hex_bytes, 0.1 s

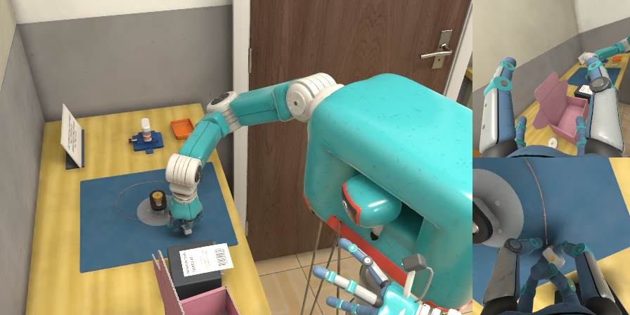R -131 968 921, -5 99 11, 41 12 -90, 0, tips 0 -27 123, 13 0 121, 0 -17 79, -13 0 121. L 134 614 461, -86 7 51, 44 -42 80, 126, tips 0 73 123, 73 0 123, 0 -73 123, -73 0 123. Base. Camera 996, 0 62 78, 100 0 0

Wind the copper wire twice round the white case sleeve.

6CE7E580287680C800FFF800800800800800800800800800800800800800800800800800800000800800800800800800800800800800800800800800800
